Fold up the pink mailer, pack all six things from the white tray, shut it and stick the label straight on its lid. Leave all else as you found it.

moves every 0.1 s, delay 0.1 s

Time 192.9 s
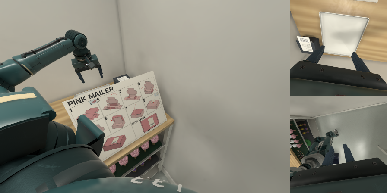C541 R595567183491599510564514425030e559537120 L424588388493597525409504459082e390547311 E539540

L506508531520530515460
L509508532519529516467
L511507531519528517500
L514508531518528519500e502501502
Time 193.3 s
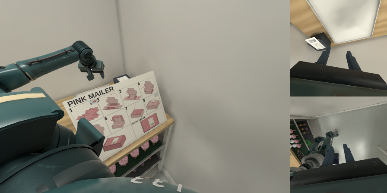C541 R595567183491599510564514425030e559537120 L427591400490584554401488501046e389547309 E539540

L516509531518528520500
L518511530518527520500
L519514527517527522500
L520516525517526523500
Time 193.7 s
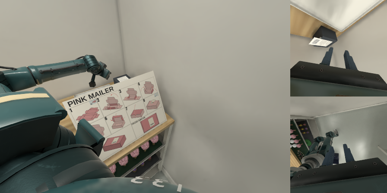C541 R595567183491599510564514425030e559537120 L434595413495565576416456532036e391547311 E539540

L521519522518524524500
L520524516519522524500
L519526510518520523500
L513519504512513515500
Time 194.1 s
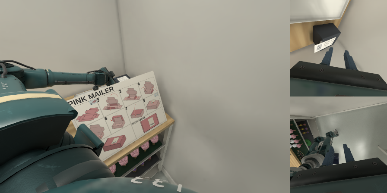C541 R595567183491599511564514425030e559537120 L441603420503546589446426540036e396545319 E539540

L506507501
L501500500
hold
L500501500501500501500
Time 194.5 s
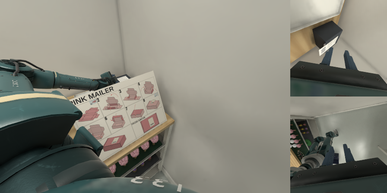C541 R595567183491599511564514425030e559537120 L445607421508537592461416537036e400545322 E539540

L505511499504502506500
L510522497508504511500
L515527497510506513500e522511518
L516526499510505512500e522516516
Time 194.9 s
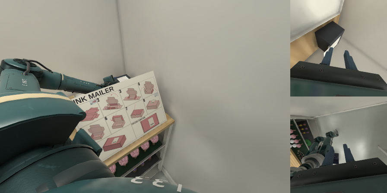C541 R595567183491599511564514425030e559537120 L447613421509531595472409532036e403546326 E539540

L518518504506503508500
L520510510503502504500
L520503514
L518502513
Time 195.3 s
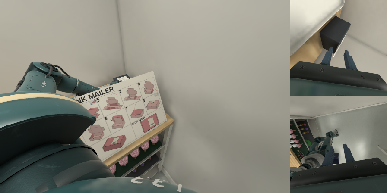C541 R595567183491599510564514425030e559537120 L454620422510524597482405525036e412552332 E539540

L517500512
L517500511
L512500508
hold
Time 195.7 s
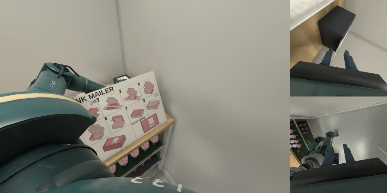C541 R595567183491599510564514425030e559537120 L462620428511524597483405525036e419554336 E539540

hold
hold
hold
L500500500500500500464
hold
